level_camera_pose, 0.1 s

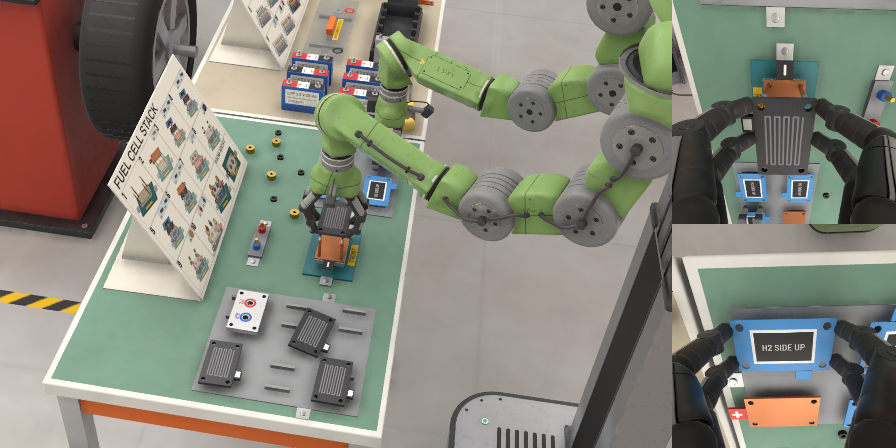R 177 1275 1646, 0 100 0, -16 0 -99, 92, tips 18 -54 147, 18 54 147, -18 54 147, -18 -54 147. L 54 1197 1312, 0 100 0, -99 0 16, 53, tips 19 35 146, 18 -35 146, -18 -34 146, -18 35 146. Base. Camera 1296, 3 67 74, 100 -5 0
R544819662500600500484500401092t500500500i500500500m500500500r500500500 L513799578500600500401500516053t500500500i500500500m500500500r500500500 B500500500

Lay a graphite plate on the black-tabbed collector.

R544819661500600500484500401077t500505501i500492501m500492501r500508501 L513802578500600500401500516038t500490498i500515497m500515497r500486497
